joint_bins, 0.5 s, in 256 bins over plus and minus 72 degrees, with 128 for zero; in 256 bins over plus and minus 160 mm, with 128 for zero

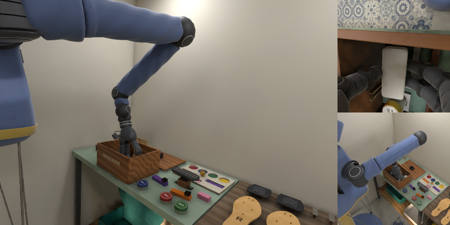R joints 103 16 -134 122 -71 -3 105, 549 -186 68, -4 -38 -92, 9 92 -39, 36, tips 0 -29 176, 15 30 178, -15 30 178. Torso joints 777. Base. Camera -38 -796 421, 81 57 -11, 58 -81 7

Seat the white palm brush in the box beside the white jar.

127 128 128 128 128 127 129 37 128 128 128 128 128 128 128 128 128 128 128 128 128
